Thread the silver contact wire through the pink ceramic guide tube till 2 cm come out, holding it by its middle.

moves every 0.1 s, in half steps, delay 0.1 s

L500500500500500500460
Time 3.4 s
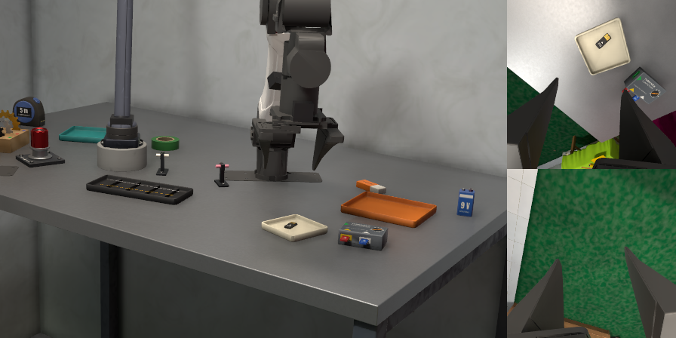C515 R371585562501600499600499505075 L518586570499600499600501507075

L496500506498506501460
L486502513497516503462
L470502525496530506500
L455500534492542509500
L441500539489552512500
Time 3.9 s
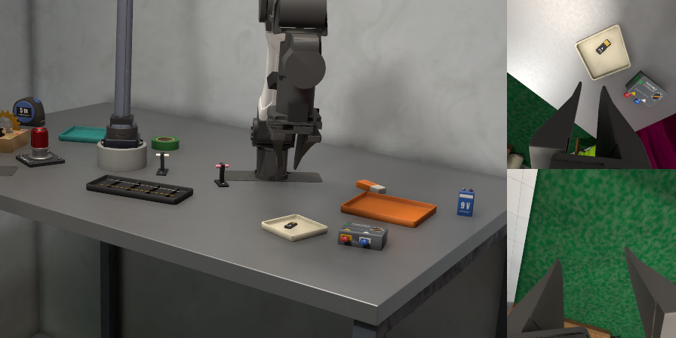C515 R371585562501600499600499505075 L516587573498600500600502500024

L432502542488558515500
L430502543488560515500
L429504541488562515500
L431504540486562515500
L432504542487562517500
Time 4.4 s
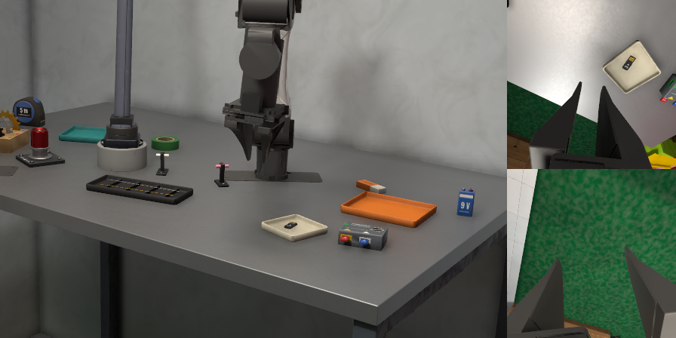C515 R371585562501600499600499505075 L504587583491600497594507468024

L432504542487562517500
L431504540489562517500
L430506543489562517500
L430506543489560517500
L429504547489560517500
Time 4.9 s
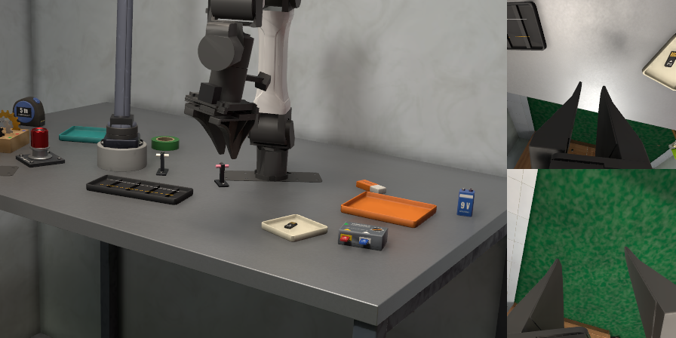C515 R371585562501600499600499505075 L492588592482598497576512436024

L430502549489560517500
L430502549489560517500
L429504547489560517500
L429506547489560517500
L429508547489560517500
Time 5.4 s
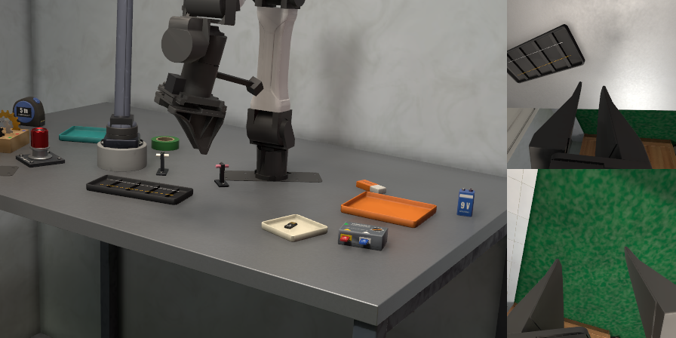C515 R371585562501600499600499505075 L480589603474597500547512413024

L429508547489560517500
L428510548489560517500
L428510548491560516500
L426510549491558516500
L426512549489558517500
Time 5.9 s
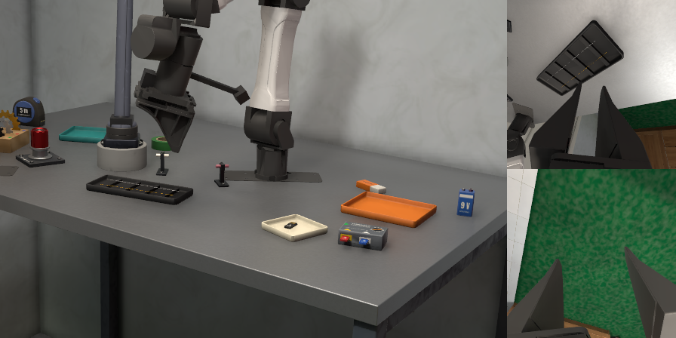C515 R371585562501600499600499505075 L468591613468595506512510401024

L428512548489558517500
L431516545489558518500
L435520539489560518500
L447522531491554516500
L458522520493548515500
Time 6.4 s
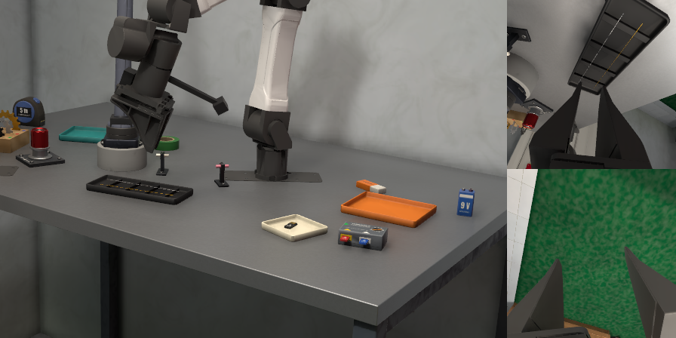C515 R371585562501600499600499505075 L456594623465593513477505403024

L470518510494536513500
hold
hold
hold
L494504500499506504493
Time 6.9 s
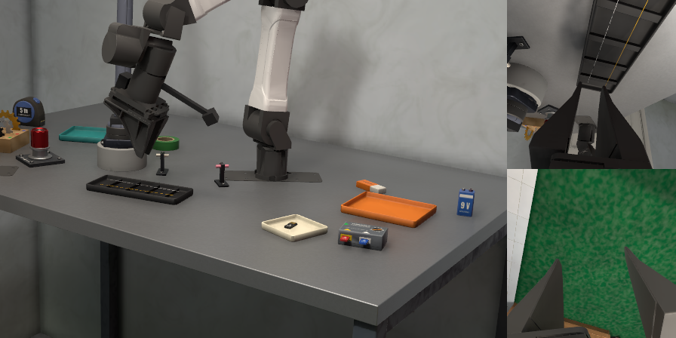C515 R371585562501600499600499505075 L453596625463591516461501408024

L497520499499508504500
L501542496498512507500
L501560491498514507500
L496570489497514510500
L489560487
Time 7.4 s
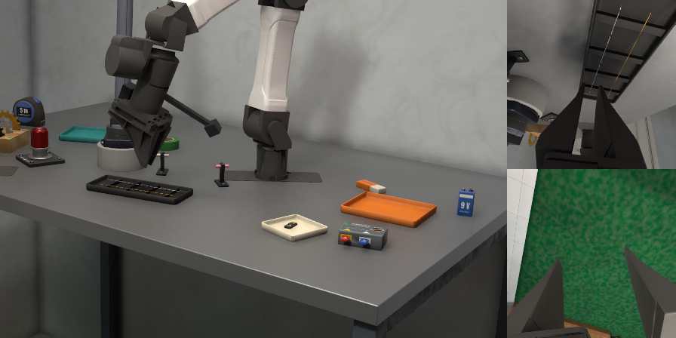C515 R371585562501600499600499505075 L455603625464591518458501409017

L483544489
L482524489
L482512491495506510500
hold
hold
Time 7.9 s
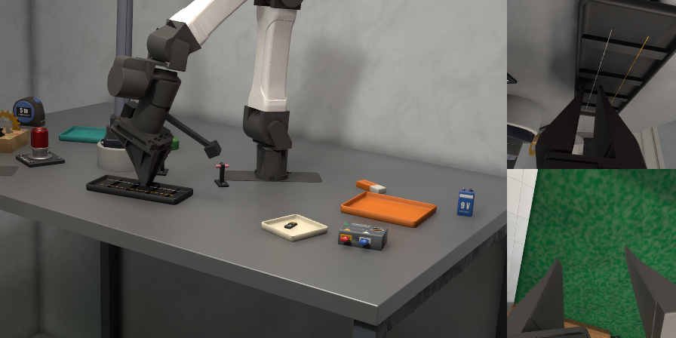C515 R371585562501600499600499505075 L454610623462591518455498411017

L493502498499504504496
L493504498
L496504499
L496504499
hold
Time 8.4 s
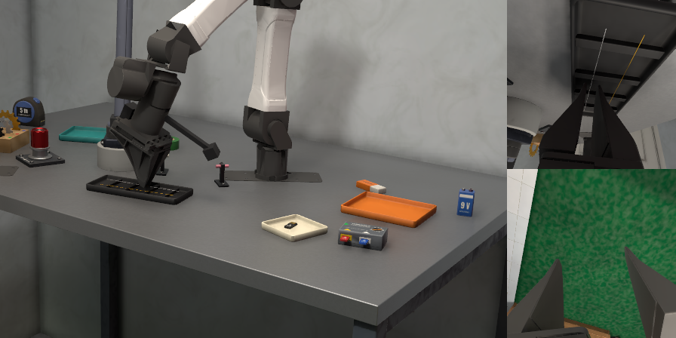C515 R371585562501600499600499505075 L454610623461590517454497411013

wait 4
L499500503
hold
hold
L496500501
hold
hold
L496498501
L498498501
L499498503
hold
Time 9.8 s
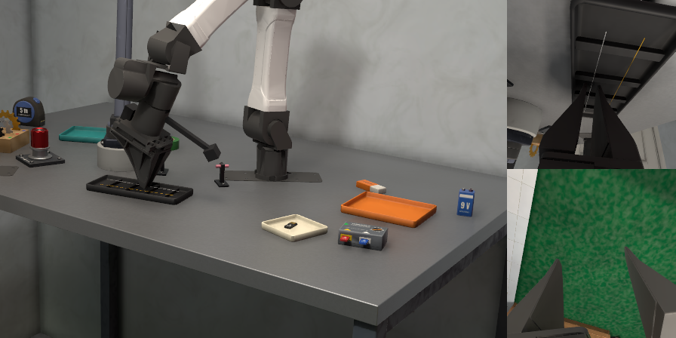C515 R371585562501600499600499505075 L454611623461590517454497411013

L499498503
hold
hold
L499498503
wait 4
L497498503501502502493
hold
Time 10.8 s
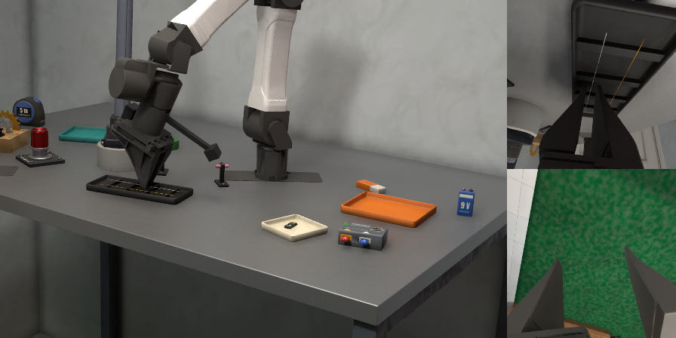C515 R371585562501600499600499505075 L454610623461590517454497411013

hold
L499498503
hold
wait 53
L499498503501500502506
hold
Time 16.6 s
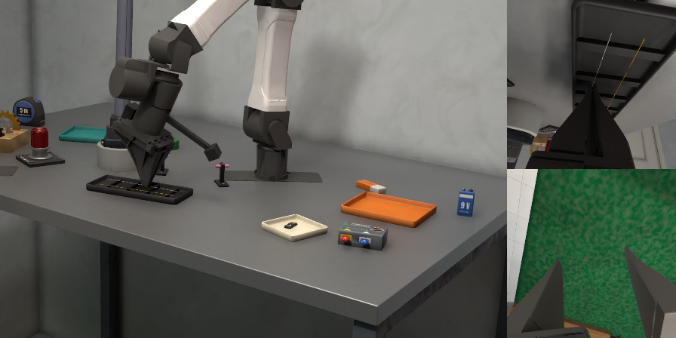C515 R371585562501600499600499505075 L454610623461590517454497411003

hold
hold
L499500503501500502495
hold
hold
hold
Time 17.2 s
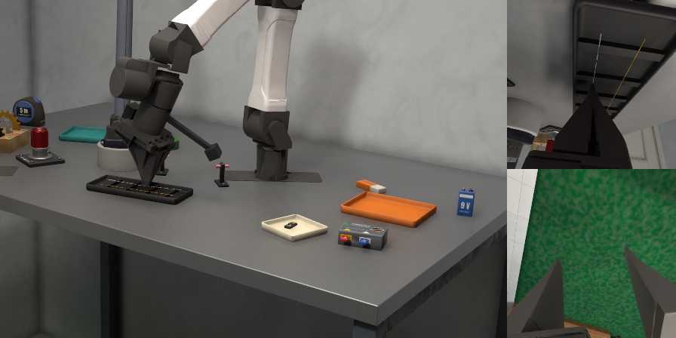C515 R371585562501600499600499505075 L454610623461590517454497411000

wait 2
L497492499
L497484499
L498474501
L499470504
L502472506
L504478507
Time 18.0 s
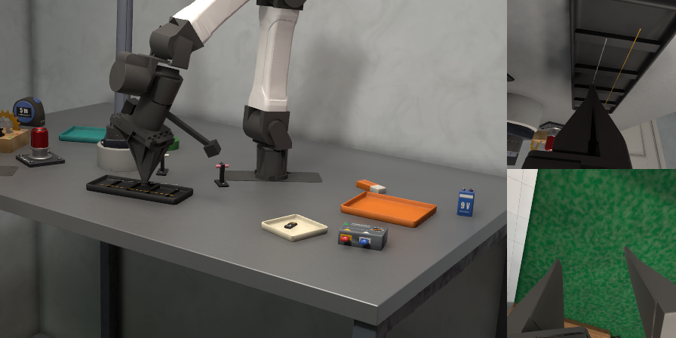C515 R371585562501600499600499505075 L453608622459590516454495411000

hold
hold
hold
hold
L501496504
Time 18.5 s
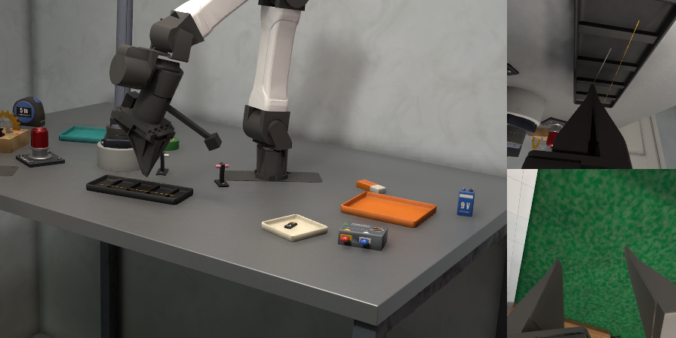C515 R371585562501600499600499505075 L454605623460590517454496411000

hold
L501500502
L499508503
L499516503
L497526503502502499513
L494528500
L491524499
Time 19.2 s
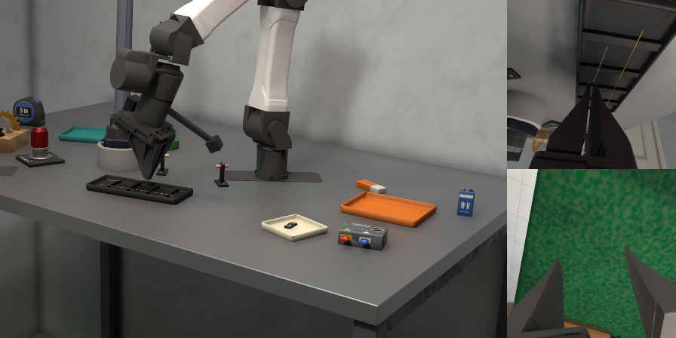C515 R371585562501600499600499505075 L455607623461591518454498411013

hold
L490508497499500504500
L491504499
hold
hold
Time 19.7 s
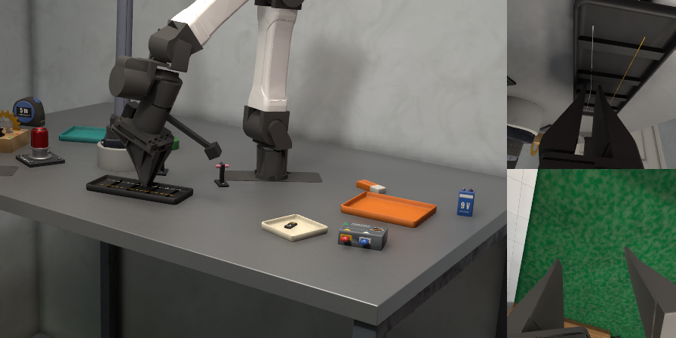C515 R371585562501600499600499505075 L454610623461590517454497411013

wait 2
L498502501501494502500
L498502501500488500500
L499502498500480500500
L501500496499474498500
L502500493499472498500
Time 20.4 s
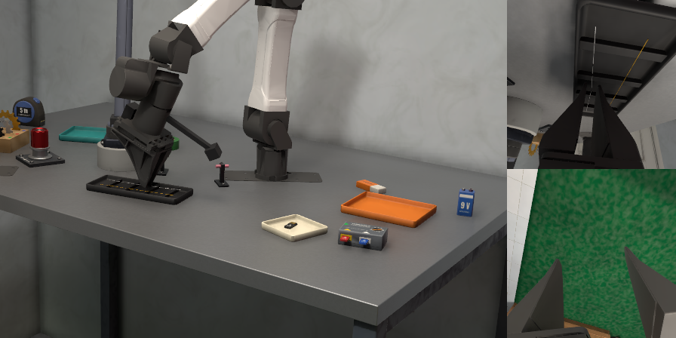C515 R371585562501600499600499505075 L454610624460590517456497410013

L502500493499474498500
hold
hold
hold
L499500496498496501494
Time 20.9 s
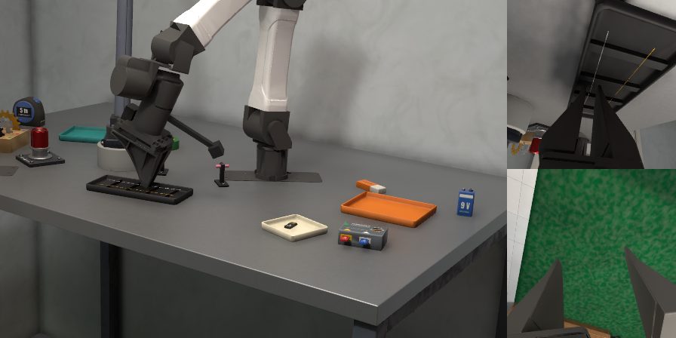C515 R371585562501600499600499505075 L455610623460591513467498406013

hold
hold
hold
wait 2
L497498497498498501495
hold
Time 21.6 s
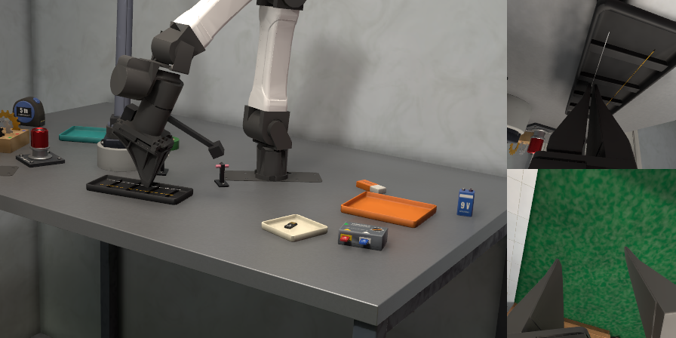C515 R371585562501600499600499505075 L455611623460591512468498405004

hold
hold
L499498496
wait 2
L499494496
L499488498498496501500
L499480498506492500500
L500472500515488499500
L504468505527482497500
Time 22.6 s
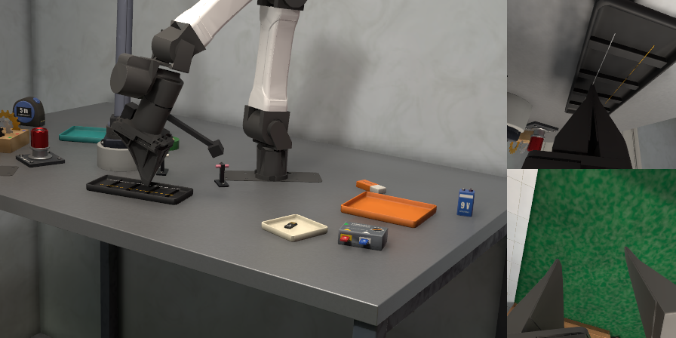C515 R371585562501600499600499505075 L454609622459590511469498405000

L508468516539478497500
L515470526547474497500
L520472535554472497500
L525478542556472498500
L526484544557472500500
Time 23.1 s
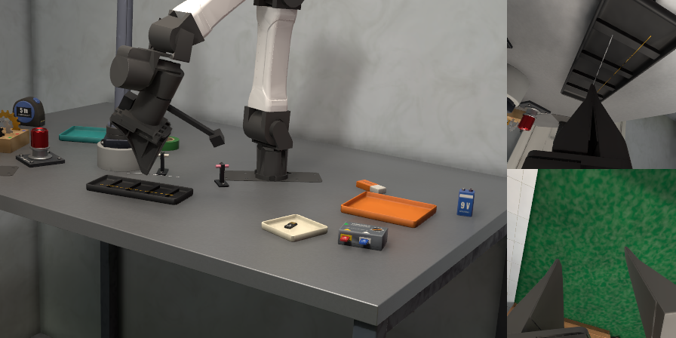C515 R371585562501600499600499505075 L454604621456588520481512403000

L526490546557472500500
L524494545557472500500
L521496544556472502500
L520498542556472502500
L519500538554472503500
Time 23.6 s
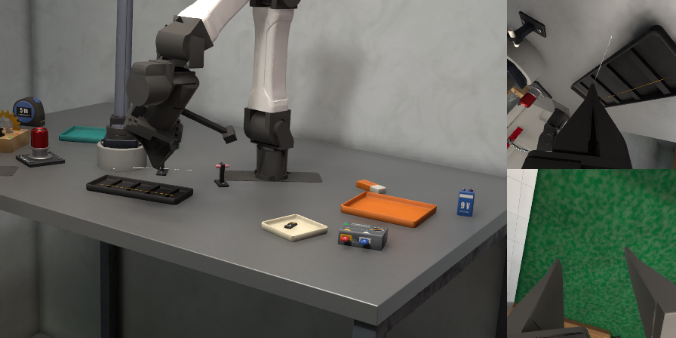C515 R371585562501600499600499505075 L459603626452580537497541409000

L518500534554472503500
L519498530552472503500
L515496526552472503500
L513494521546476504500
L510492518537480504500
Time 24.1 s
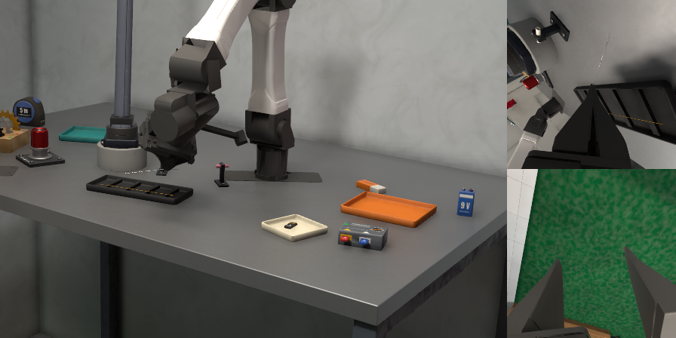C515 R371585562501600499600499505075 L464605630444567549512565425000

L508490516527488506500
L505490515516494505500
hold
hold
hold
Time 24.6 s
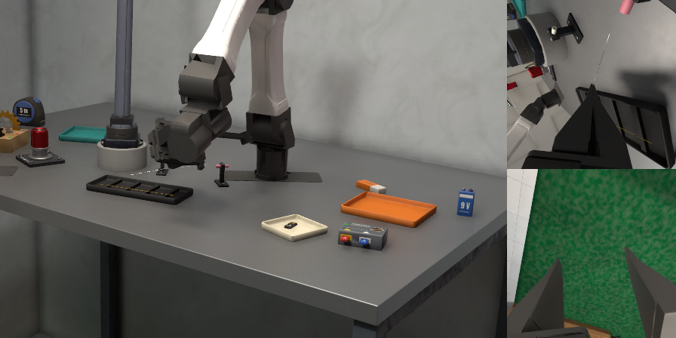C515 R371585562501600499600499505075 L466604632439558554518576438000

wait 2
L503498503501504504500
L508500504499506504500
L512500504498508507500
L511500502498510505500
L510500503
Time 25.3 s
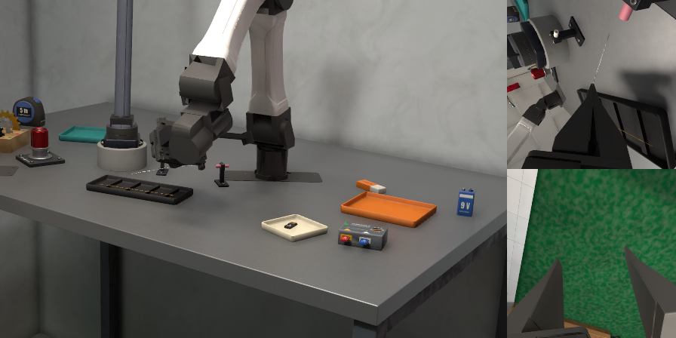C515 R371585562501600499600499505075 L467604632440557555516577438000

hold
hold
hold
hold
hold
hold
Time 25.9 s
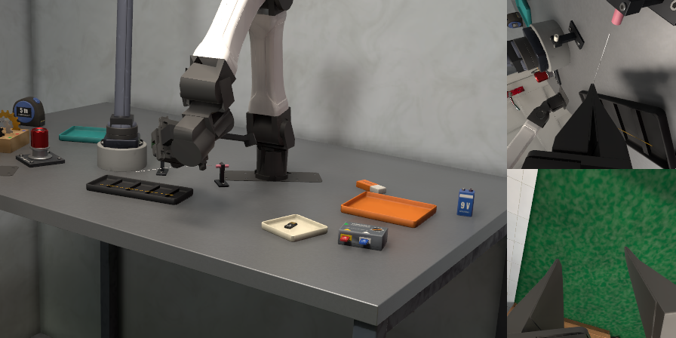C515 R371585562501600499600499505075 L468604633440557557513577437000

L507502502
L510504503
L512506504500502500500
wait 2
L508504504
hold
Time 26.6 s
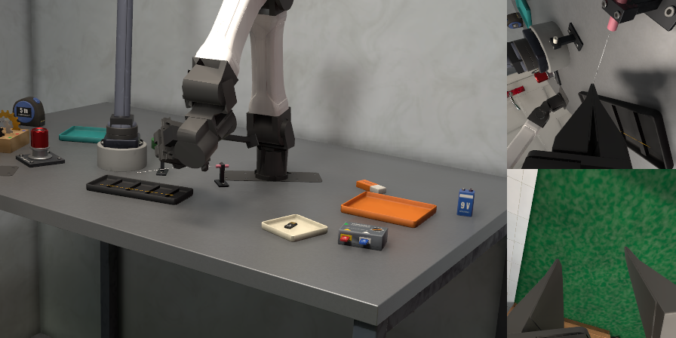C515 R371585562501600499600499505075 L469605633440556557512577437000

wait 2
L507502502
L507500502
hold
L507500502
hold
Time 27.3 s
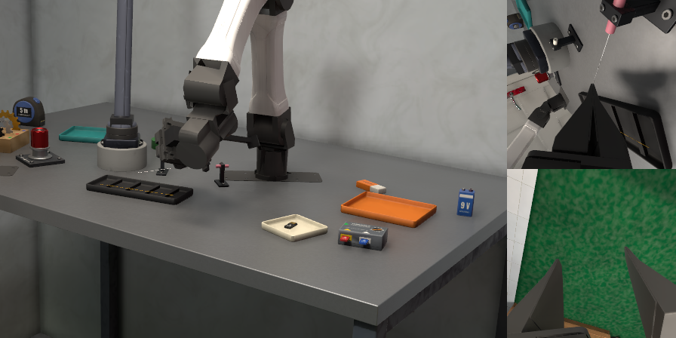C515 R371585562501600499600499505075 L469605633440556557512577437000

hold
L509500501
L510500503
hold
L510502503
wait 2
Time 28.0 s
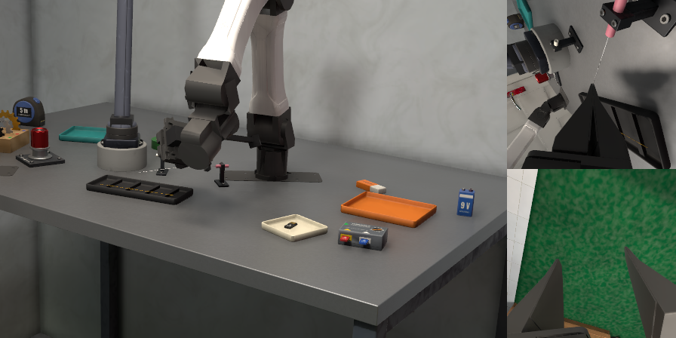C515 R371585562501600499600499505075 L470605633440556557512577437000

L507500502
L510500503
L514500504
L517500507
L522500509
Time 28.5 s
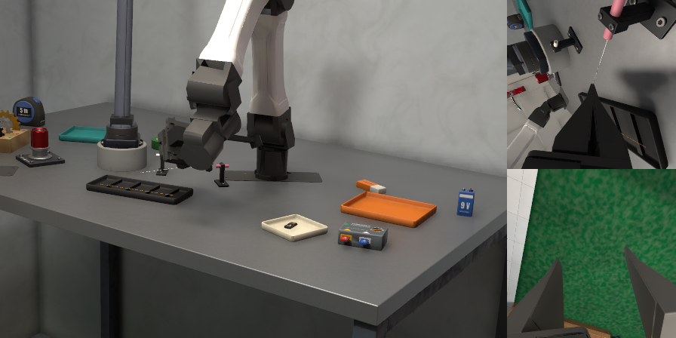C515 R371585562501600499600499505075 L471605633440556557512577437000

L527500510
L529500509
L529500509
L529500511
L529502511
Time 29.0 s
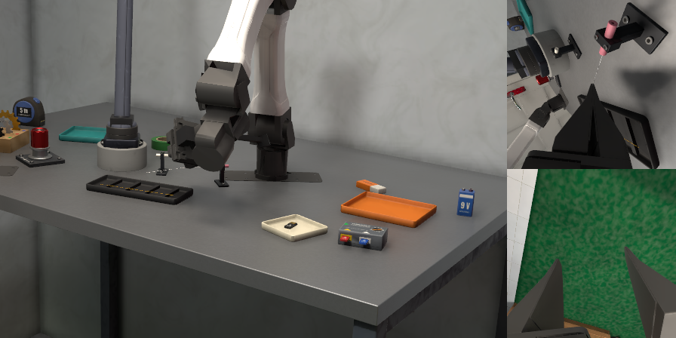C515 R371585562501600499600499505075 L474605634439556556513577437000

L529502511
L529502511499506498500
L529500511
L527498512
L527498512
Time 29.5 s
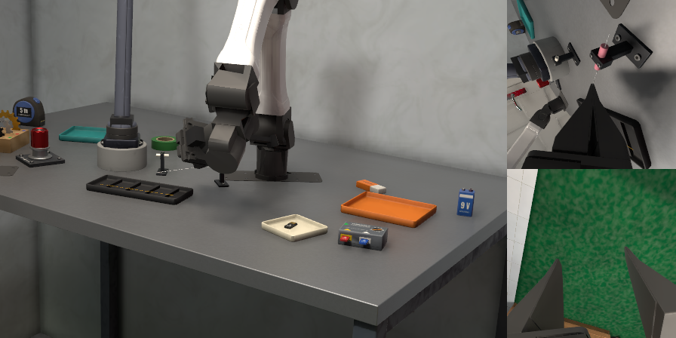C515 R371585562501600499600499505075 L479605636440556557513577437000

L525498511
L522498509
L517500507
hold
hold
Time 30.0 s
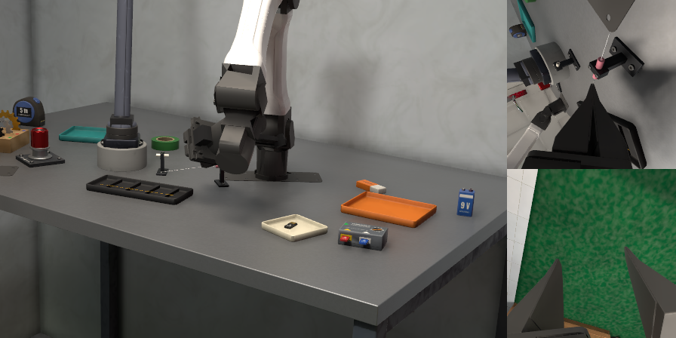C515 R371585562501600499600499505075 L482605637440556557513577437000

hold
hold
L505500502501502497520
hold
hold
hold
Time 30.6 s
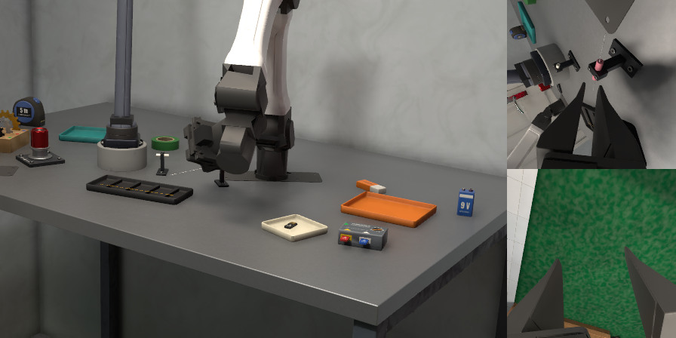C515 R371585562501600499600499505075 L482605637440556557512577437020

L502490489499502498530
L501472466
L498456444
L495442430
L496444444
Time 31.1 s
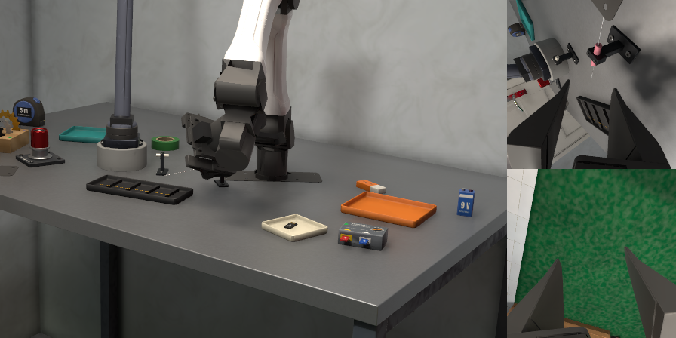C515 R371585562501600499600499505075 L481603632440558556512575435050

L500458470
hold
hold
hold
L506496504504502499500
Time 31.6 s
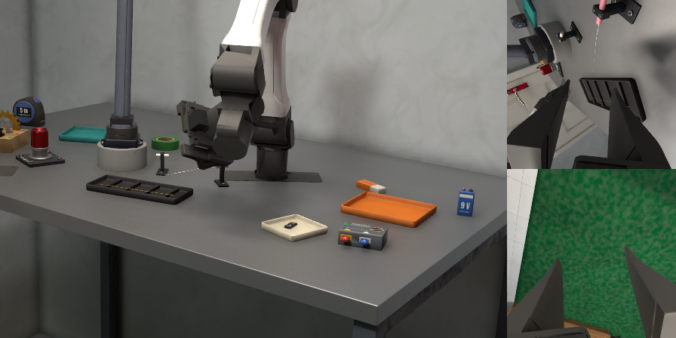C515 R371585562501600499600499505075 L480596624440557556512576436050

hold
hold
hold
hold
hold
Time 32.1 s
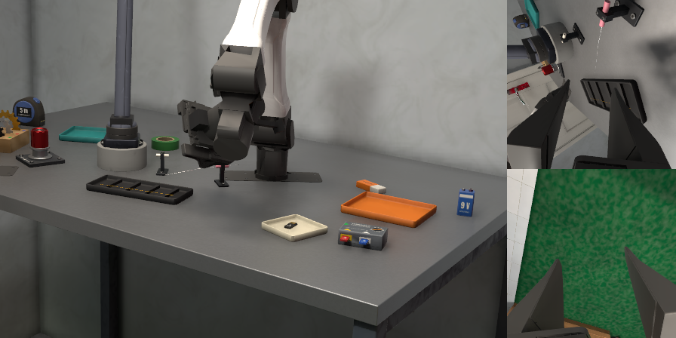C515 R371585562501600499600499505075 L481595624440557557513577437050

hold
hold
hold
hold
hold
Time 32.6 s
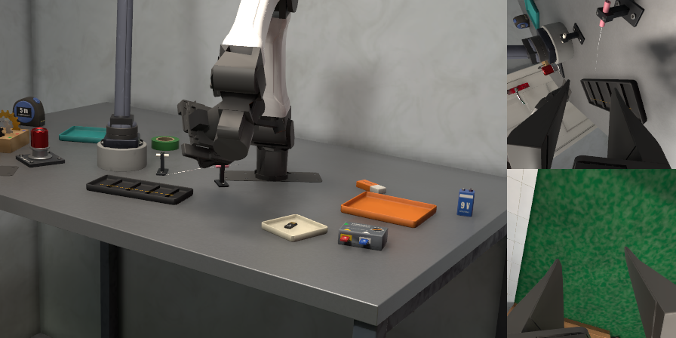C515 R371585562501600499600499505075 L481595624441557557512577437050

done
